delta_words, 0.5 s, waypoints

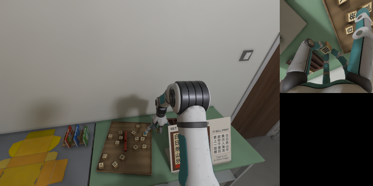R 136 768 618, 0 100 0, -10 0 99, 28, tips 0 -21 146, 102 -33 138, 13 18 146, -13 18 146, -102 -33 138. Base. Camera 876, 0 58 81, 100 0 0

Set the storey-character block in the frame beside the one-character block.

R right 132 away 39 ccw 44 close 15t500502499i501499499m499498499r500499500l495498495 B500500500
